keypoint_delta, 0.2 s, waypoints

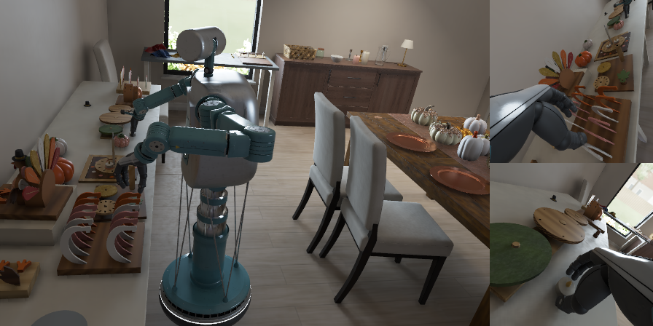R -546 885 2092, -18 98 -3, -17 0 99, 44, tips 15 17 124, 24 76 125, 6 76 125. L -279 625 1053, 0 100 0, 91 0 -42, 42, tips 15 -18 124, 24 -76 126, 7 -75 125. Base. Camera 907, 5 43 90, 99 -11 0

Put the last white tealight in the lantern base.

R500501500499500500499499500t500500500i500500500m500500500 L500500500504500498496500502t500501500i500500500m500500500 B500500500
